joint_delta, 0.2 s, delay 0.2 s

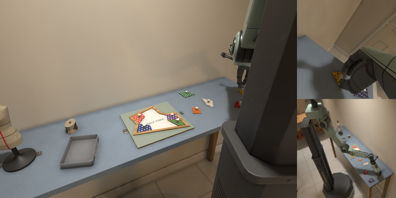R joints 19 22 59 -31 -57 57, 634 -272 56, -1 0 -100, 43 -90 -1, 22, tips 19 36 149, 31 77 150, 8 77 150, -13 48 79. Torso joints 831. Base. Camera -335 251 552, 86 3 -51, 1 -100 -5

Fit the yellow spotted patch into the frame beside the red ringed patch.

R504511475494517509499t500500500m500500500r500500500 B500500500
